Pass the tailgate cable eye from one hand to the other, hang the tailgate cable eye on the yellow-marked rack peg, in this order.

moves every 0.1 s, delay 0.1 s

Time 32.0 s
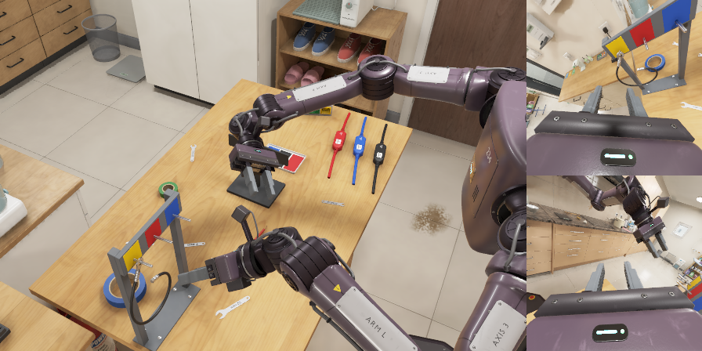C544 R498705451521513403415454476036e572672523 L462703394415552511545560566044e568687327

hold
hold
hold
hold
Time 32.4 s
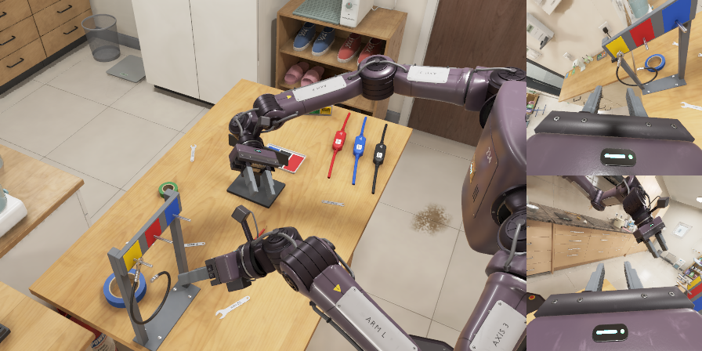C544 R498705451521513403415454476036e572672523 L462703394415552511545560566044e568687327

hold
hold
hold
hold
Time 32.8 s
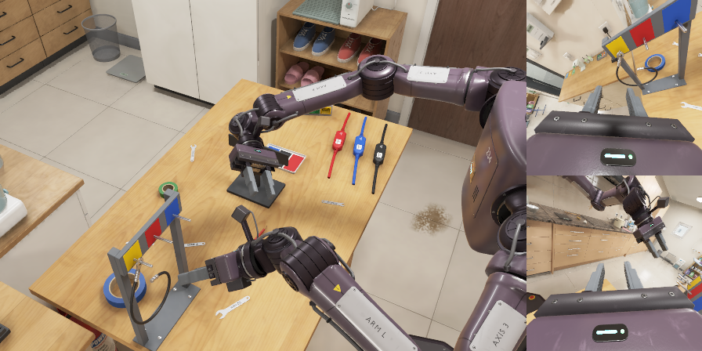C544 R498705451521513403415454476036e572672523 L462703394415552511545560566044e568687327

done
